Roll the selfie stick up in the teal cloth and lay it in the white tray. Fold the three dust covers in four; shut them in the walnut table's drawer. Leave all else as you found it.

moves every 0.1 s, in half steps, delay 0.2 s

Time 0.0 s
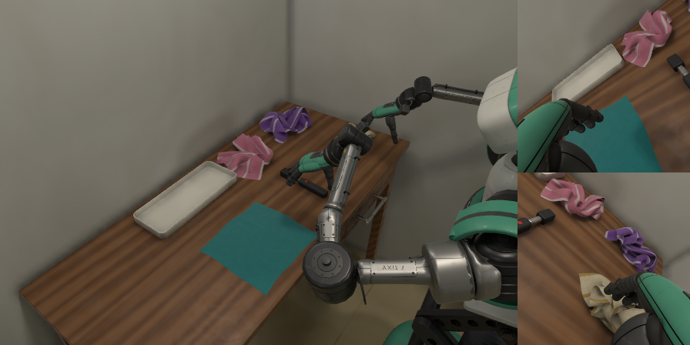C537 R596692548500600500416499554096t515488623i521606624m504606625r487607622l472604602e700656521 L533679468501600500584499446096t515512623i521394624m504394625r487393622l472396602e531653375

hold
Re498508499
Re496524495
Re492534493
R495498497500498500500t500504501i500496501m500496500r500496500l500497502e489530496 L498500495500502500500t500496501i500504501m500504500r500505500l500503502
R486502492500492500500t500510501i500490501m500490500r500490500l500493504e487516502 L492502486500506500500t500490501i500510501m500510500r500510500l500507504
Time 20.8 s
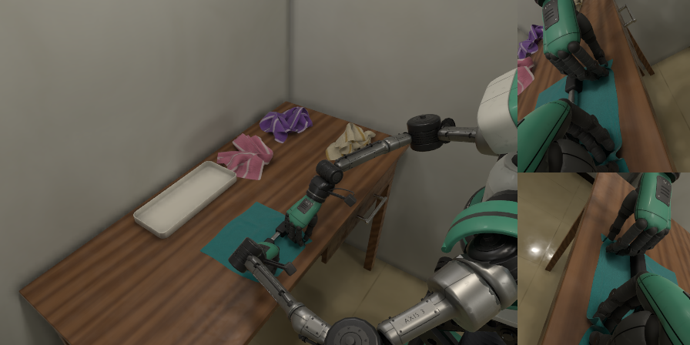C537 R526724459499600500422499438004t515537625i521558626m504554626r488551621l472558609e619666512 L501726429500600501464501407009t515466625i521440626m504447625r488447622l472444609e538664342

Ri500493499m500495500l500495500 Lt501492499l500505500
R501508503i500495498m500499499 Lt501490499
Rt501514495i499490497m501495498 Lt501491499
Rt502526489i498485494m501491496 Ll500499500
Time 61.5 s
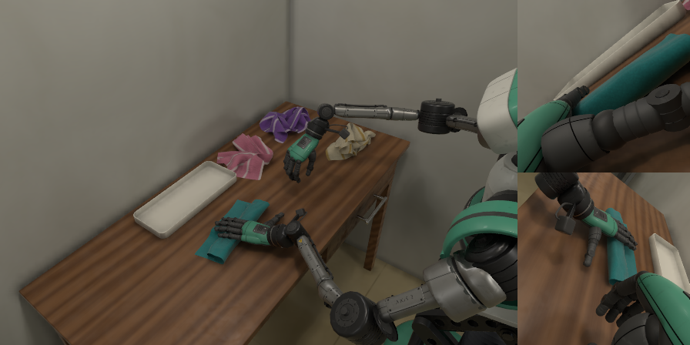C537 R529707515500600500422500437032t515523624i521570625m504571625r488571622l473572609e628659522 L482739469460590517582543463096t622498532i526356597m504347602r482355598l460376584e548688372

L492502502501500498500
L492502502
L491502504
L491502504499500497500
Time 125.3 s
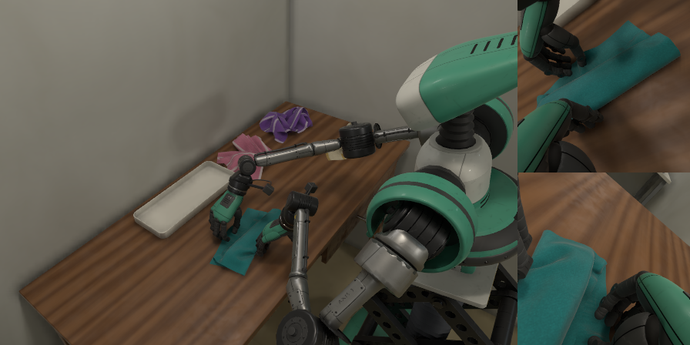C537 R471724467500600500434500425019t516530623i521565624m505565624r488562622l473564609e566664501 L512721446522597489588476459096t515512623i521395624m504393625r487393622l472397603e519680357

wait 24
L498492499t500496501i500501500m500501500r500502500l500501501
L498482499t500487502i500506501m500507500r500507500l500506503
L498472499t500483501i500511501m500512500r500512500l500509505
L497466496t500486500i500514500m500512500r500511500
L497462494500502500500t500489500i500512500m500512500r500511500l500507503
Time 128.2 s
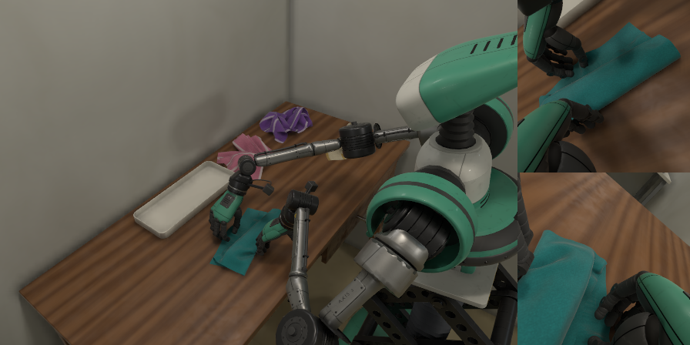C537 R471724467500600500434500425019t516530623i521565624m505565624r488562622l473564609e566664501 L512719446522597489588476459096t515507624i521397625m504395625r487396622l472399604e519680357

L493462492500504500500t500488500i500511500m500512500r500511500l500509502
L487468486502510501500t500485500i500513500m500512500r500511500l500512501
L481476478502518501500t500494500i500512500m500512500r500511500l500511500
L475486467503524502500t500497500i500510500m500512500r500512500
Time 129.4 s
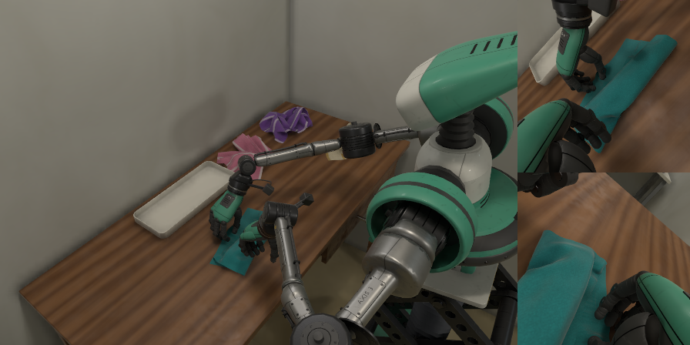C537 R471724467500600500434500425019t516530623i521565624m505565624r488562622l473564609e566664501 L498706429510599489561485422031t515476624i521431625m504428625r487427622l472425609e524641332

L465494464507530504500
L460494468504532505500
L457496474505532503500
L454500479504532500500
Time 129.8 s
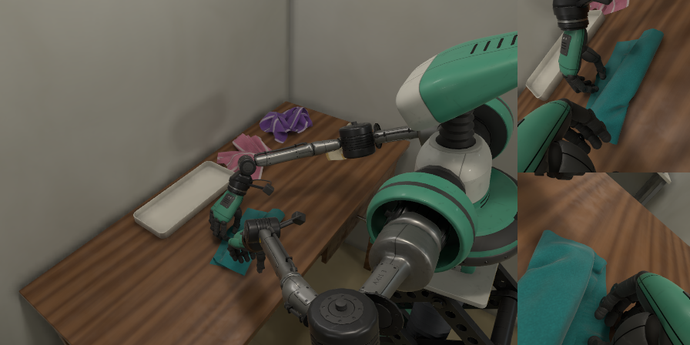C537 R471724467500600500434500425019t516531623i521565624m505565624r488562622l473564609e566664501 L491704422506599491544489411036t515478624i521428625m504428626r487428622l472425609e528627330

L452500487504532500500
L453502490503534502500
L450502490503534502500
L450502490504532500500
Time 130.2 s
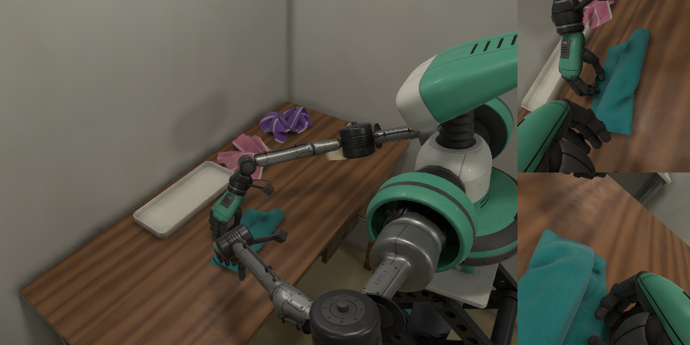C537 R471724467500600500434500425019t516530623i521565624m505565624r488562622l473564609e566664501 L482704417503600494522493403036t515479624i521428625m504428626r487428622l472425609e528629330

L451504489504532500500
L451502489503532502500
L453504490503532502500
L458502493502528501500
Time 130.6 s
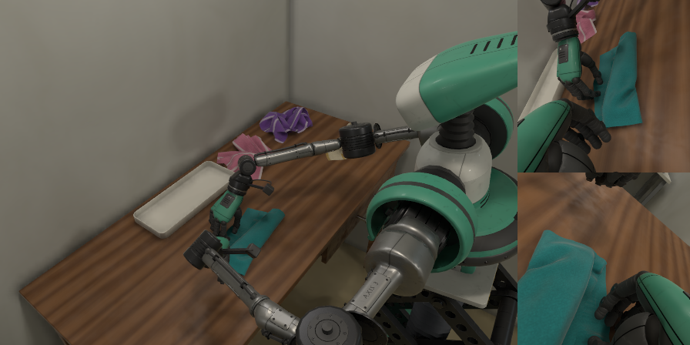C537 R471724467500600500434500425019t516530623i521565624m505565624r488562622l473564609e566664501 L471704415501600497497497400036t515479624i521428625m504428626r487428622l472425609e524644332

L466502495502522501500
L479502497500514500500
L489502499500506500500
L494502499500502500500
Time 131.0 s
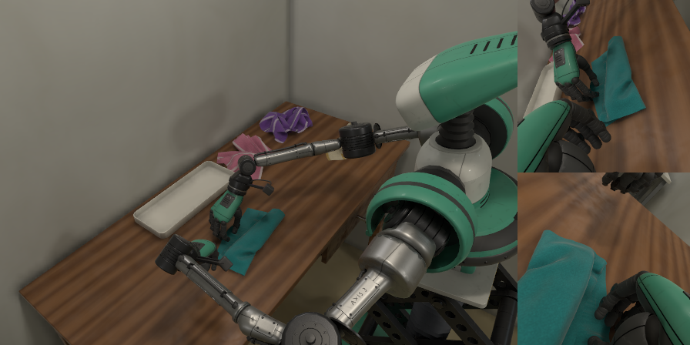C537 R471724467500600500434500425019t516530623i521565624m505565624r488562622l473564609e566664501 L462705413500600500477500403036t515479624i521428625m504428626r487428622l472425609e519656340

hold
hold
hold
hold
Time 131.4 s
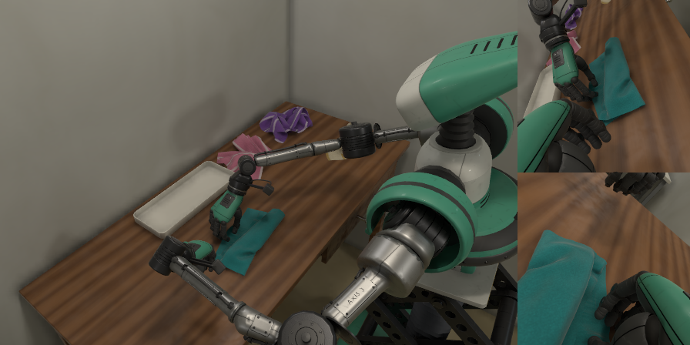C537 R471724467500600500434500425019t516530623i521565624m505565624r488562622l473564609e566664501 L461705413500600500474500404036t515479624i521428625m504428626r487428622l472425609e518658342

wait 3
Rt500504499i500499500m499500500
R500510504t500513497i499495499m500497500
Rt502522492i499490497m500495498
Rt502522492i499488497m500494499r500499500l500499500
Rm500495499r500498500l500497500
R503506504i500493498r500497500
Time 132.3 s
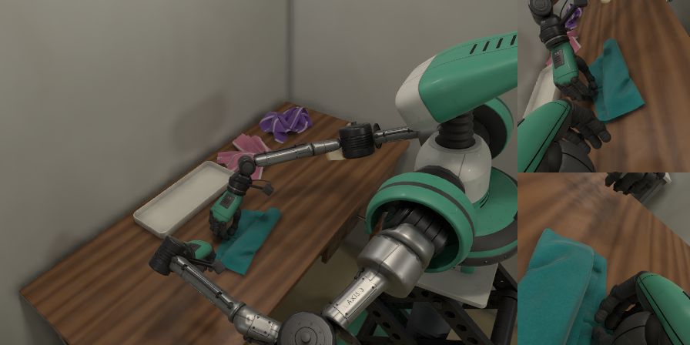C537 R471725467500600500434500425000t517547618i520558622m504560622r488562622l473564609e566664501 L461705413500600500474500404036t515479624i521428625m504428626r487428622l472425609e518658341

R503508504t501508497i500492498m500497500r500496500l500496500
Rm500496500
Rt501509496i499491497r500497500
Rt501510496i499490497m500496499r500497500l500498500
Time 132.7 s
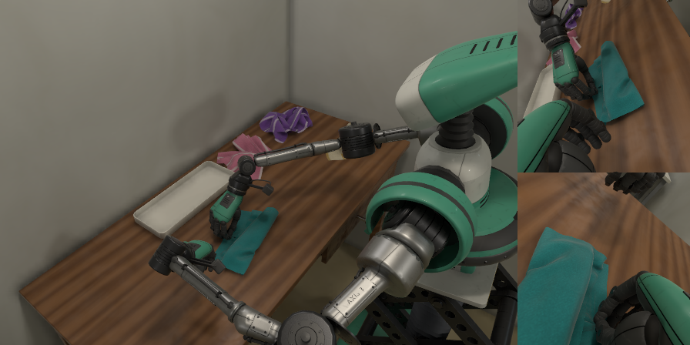C537 R471725467500600500434500425000t516550618i521557623m504557623r488559622l473560609e566664501 L461705413500600500474500404036t515479624i521428625m504428626r487428622l472425609e518658341

Rm500496499l500498500
Rt502511495i500489496l500498500
Rm501495498r500499500l500498500
Rt502512495i500488496r500499500
hold
Rm500495498r500499500
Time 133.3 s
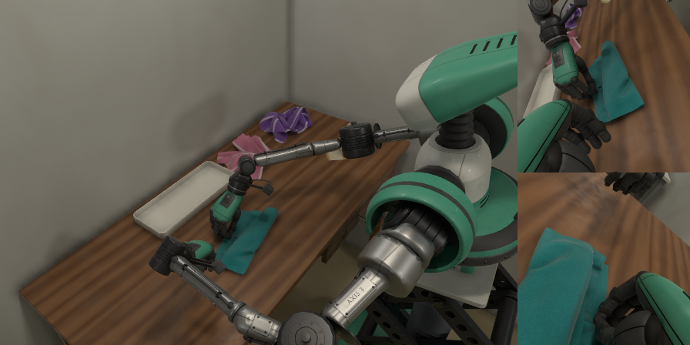C537 R471724467500600500434499425000t516550619i521557624m504556624r488555622l473556609e566664501 L461705413500600500474500404036t515479624i521428625m504428626r487428622l472425609e518658341

Rt502512494m500494498r500498500l500498500
hold
Rt502513494i498487496m500494498
R503508502i498487495
R503506502i499487495m501494497
R503500502t502514493m501494497r500499500l499499500
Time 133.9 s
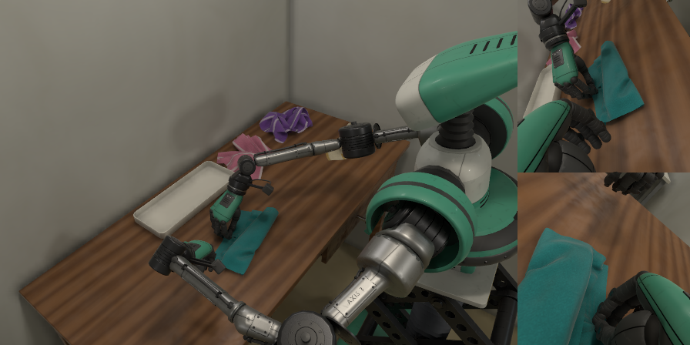C537 R471724467500600500434499425000t516550620i520556625m504555624r488553622l473554609e566664501 L461705413500600500474500404036t515479624i521428625m504428626r487428622l472425609e518658341

R503492502e502490517
R504484500i499486494m500493497e501484519
R504476500e502484517 L500498500
R505476498e503486515
